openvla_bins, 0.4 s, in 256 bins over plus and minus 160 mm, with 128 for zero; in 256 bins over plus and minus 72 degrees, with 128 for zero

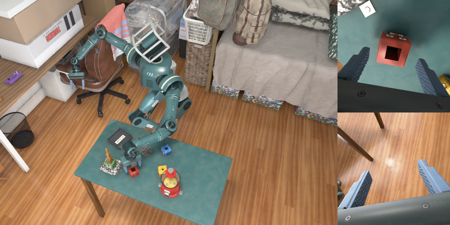R -722 -196 2185, 4 99 12, -100 4 -5, 78. L -217 330 1669, 0 66 75, 87 -36 32, 78. Base. Camera 1553, 0 -66 -76

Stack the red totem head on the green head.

128 128 128 128 128 128 180 128 152 152 128 128 128 158 128 128 128
